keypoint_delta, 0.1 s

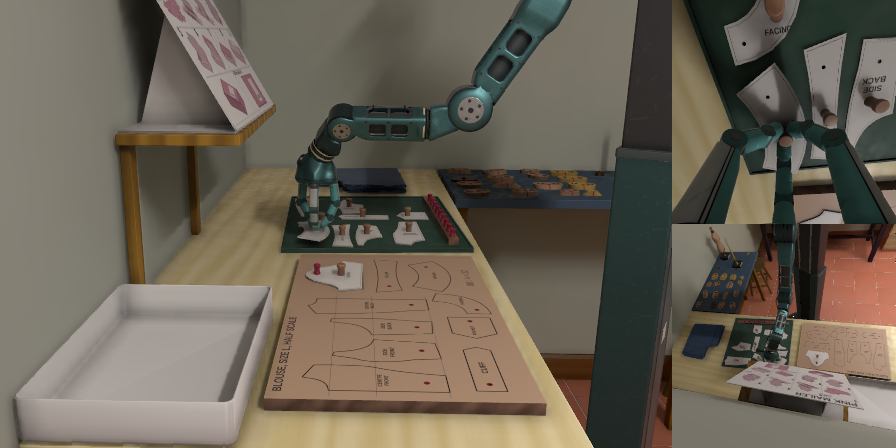R -42 412 1511, 0 100 0, 80 0 -60, 9, tips 0 -10 152, 11 6 152, -14 8 152. Base. Camera 455, 0 27 96, 100 0 0

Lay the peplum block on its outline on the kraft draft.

R506469488508500495494500506t500509496i488493493m511493493 B500500500
